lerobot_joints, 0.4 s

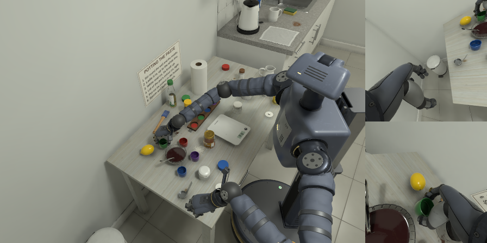R joints 62 27 -76 69 34 -62 63, 689 -182 794, 0 0 -100, 98 -21 0, 43, tips 15 18 124, 24 75 125, 6 75 125, -10 43 56, -22 42 51. L joints 65 77 -69 131 54 -67 54, 460 279 950, 0 0 -100, -100 9 0, 66, tips 15 -6 125, 24 -88 126, 7 -87 125, -10 -40 66, -21 -40 59. Torso joints 677. Base. Camera 441 720 1957, 9 -67 -73, -100 -6 -7
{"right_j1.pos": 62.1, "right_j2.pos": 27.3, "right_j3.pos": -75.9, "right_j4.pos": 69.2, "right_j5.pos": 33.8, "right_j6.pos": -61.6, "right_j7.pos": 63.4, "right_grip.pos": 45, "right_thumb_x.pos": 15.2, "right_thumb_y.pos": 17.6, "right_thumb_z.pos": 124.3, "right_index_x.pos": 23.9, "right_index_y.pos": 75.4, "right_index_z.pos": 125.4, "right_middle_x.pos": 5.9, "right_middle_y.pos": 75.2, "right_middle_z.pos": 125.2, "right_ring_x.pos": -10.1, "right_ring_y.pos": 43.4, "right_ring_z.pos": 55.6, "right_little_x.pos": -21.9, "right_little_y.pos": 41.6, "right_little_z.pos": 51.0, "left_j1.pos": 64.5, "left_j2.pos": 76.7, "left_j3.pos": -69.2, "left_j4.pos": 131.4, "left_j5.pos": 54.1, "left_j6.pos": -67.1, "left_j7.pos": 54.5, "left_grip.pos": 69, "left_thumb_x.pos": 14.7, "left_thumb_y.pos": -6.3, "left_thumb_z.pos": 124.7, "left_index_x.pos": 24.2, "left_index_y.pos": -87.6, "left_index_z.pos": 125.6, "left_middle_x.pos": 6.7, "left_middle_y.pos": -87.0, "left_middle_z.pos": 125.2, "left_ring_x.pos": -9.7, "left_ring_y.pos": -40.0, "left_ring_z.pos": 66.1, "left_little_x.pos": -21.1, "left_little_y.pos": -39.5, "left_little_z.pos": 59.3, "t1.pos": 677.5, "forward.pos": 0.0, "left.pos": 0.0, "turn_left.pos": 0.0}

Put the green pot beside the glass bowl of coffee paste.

{"right_j1.pos": 61.0, "right_j2.pos": 26.3, "right_j3.pos": -76.9, "right_j4.pos": 66.5, "right_j5.pos": 32.9, "right_j6.pos": -58.9, "right_j7.pos": 64.0, "right_grip.pos": 29, "right_thumb_x.pos": 16.9, "right_thumb_y.pos": 28.6, "right_thumb_z.pos": 122.6, "right_index_x.pos": 22.4, "right_index_y.pos": 69.6, "right_index_z.pos": 124.5, "right_middle_x.pos": 6.8, "right_middle_y.pos": 69.2, "right_middle_z.pos": 124.2, "right_ring_x.pos": -10.2, "right_ring_y.pos": 43.7, "right_ring_z.pos": 55.3, "right_little_x.pos": -21.4, "right_little_y.pos": 41.4, "right_little_z.pos": 51.5, "left_j1.pos": 64.6, "left_j2.pos": 76.7, "left_j3.pos": -69.2, "left_j4.pos": 131.4, "left_j5.pos": 54.1, "left_j6.pos": -67.1, "left_j7.pos": 54.5, "left_grip.pos": 69, "left_thumb_x.pos": 14.8, "left_thumb_y.pos": -5.5, "left_thumb_z.pos": 124.6, "left_index_x.pos": 24.2, "left_index_y.pos": -87.8, "left_index_z.pos": 125.6, "left_middle_x.pos": 6.7, "left_middle_y.pos": -87.0, "left_middle_z.pos": 125.2, "left_ring_x.pos": -9.8, "left_ring_y.pos": -40.0, "left_ring_z.pos": 65.7, "left_little_x.pos": -21.6, "left_little_y.pos": -39.6, "left_little_z.pos": 58.6, "t1.pos": 677.5, "forward.pos": -0.1, "left.pos": 0.0, "turn_left.pos": 0.0}
